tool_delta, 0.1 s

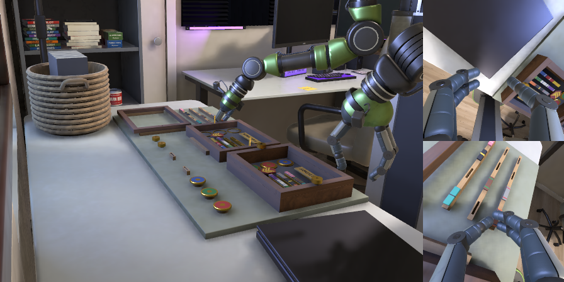R 41 418 1439, -28 75 59, 58 -35 73, 0, tips 0 -9 146, 12 6 145, -12 11 147. L 290 308 741, 0 100 0, -81 0 59, 47, tips 0 32 145, 12 -32 147, -12 -32 147. Base. Camera 1196, 1 33 94, 100 -2 0

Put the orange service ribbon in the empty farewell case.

R500500500500500500499t500503499i500500501m500495499 L500500500500500500501t500500500i500500501m500500501 B500500500
